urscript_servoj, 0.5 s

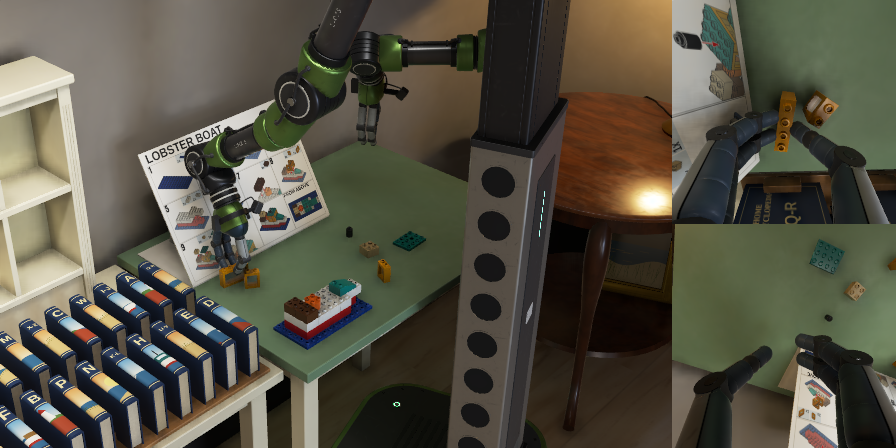R joints -20 -28 115 -40 -94 -80, 280 -223 946, 0 0 -100, -17 98 0, 25, tips 0 -22 145, 12 21 147, -12 21 147. L joints -11 17 40 -9 -96 -12, 422 173 783, 0 0 -100, -90 43 0, 11, tips 0 15 145, 12 -13 147, -12 -14 147. Torso joints 831. Base. Camera -534 1718 1967, 36 -78 -51, -91 -42 1
servoj([-0.3522, -0.4840, 2.0058, -0.6910, -1.6481, -1.4039]) # right
rq_move(204) # right
set_thumb([0.000, -0.022, 0.145]) # right
set_index([0.012, 0.021, 0.147]) # right
set_middle([-0.012, 0.021, 0.147]) # right
servoj([-0.1881, 0.2983, 0.6924, -0.1611, -1.6703, -0.2134]) # left
rq_move(232) # left
set_thumb([0.000, 0.015, 0.145]) # left
set_index([0.012, -0.013, 0.147]) # left
set_middle([-0.012, -0.014, 0.147]) # left
set_torso([0.831])
set_base([0.000, 0.000, 0.0000])

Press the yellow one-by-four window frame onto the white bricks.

servoj([-0.3530, -0.4849, 2.0067, -0.6910, -1.6483, -1.4031]) # right
rq_move(202) # right
servoj([-0.1956, 0.2109, 0.9089, -0.1861, -1.7960, -0.2699]) # left
rq_move(255) # left
set_thumb([0.000, 0.006, 0.142]) # left
set_index([0.012, -0.005, 0.144]) # left
set_middle([-0.012, -0.007, 0.144]) # left
